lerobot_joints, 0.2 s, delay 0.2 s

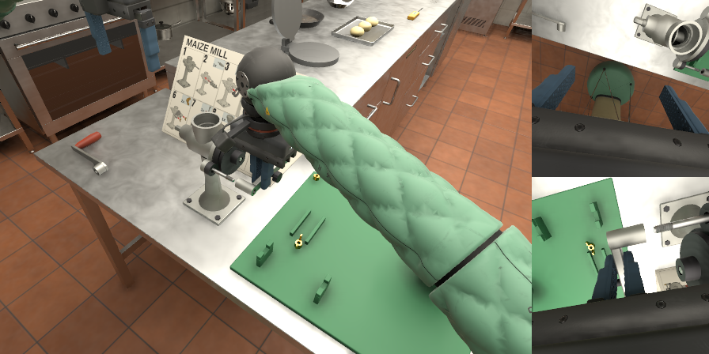R joints 106 55 -91 118 -76 96 -111, 658 -233 194, 0 0 -100, 9 100 0, 10. L joints 103 29 -66 106 -70 115 -97, 640 37 378, 0 0 -100, 0 -100 0, 110. Torso joints 498. Base. Camera 267 -444 620, 65 33 -69, 49 -87 4
{"right_j1.pos": 106.1, "right_j2.pos": 54.5, "right_j3.pos": -90.6, "right_j4.pos": 118.1, "right_j5.pos": -76.2, "right_j6.pos": 96.4, "right_j7.pos": -110.7, "right_grip.pos": 9, "left_j1.pos": 102.6, "left_j2.pos": 29.5, "left_j3.pos": -65.9, "left_j4.pos": 106.0, "left_j5.pos": -69.9, "left_j6.pos": 115.1, "left_j7.pos": -96.7, "left_grip.pos": 100, "t1.pos": 498.0, "forward.pos": 0.0, "left.pos": 0.0, "turn_left.pos": 0.0}

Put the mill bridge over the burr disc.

{"right_j1.pos": 106.6, "right_j2.pos": 53.4, "right_j3.pos": -91.1, "right_j4.pos": 118.2, "right_j5.pos": -76.3, "right_j6.pos": 95.6, "right_j7.pos": -109.7, "right_grip.pos": 0, "left_j1.pos": 102.5, "left_j2.pos": 29.5, "left_j3.pos": -66.0, "left_j4.pos": 106.0, "left_j5.pos": -69.9, "left_j6.pos": 115.1, "left_j7.pos": -96.7, "left_grip.pos": 100, "t1.pos": 498.4, "forward.pos": 0.0, "left.pos": 0.0, "turn_left.pos": 0.0}
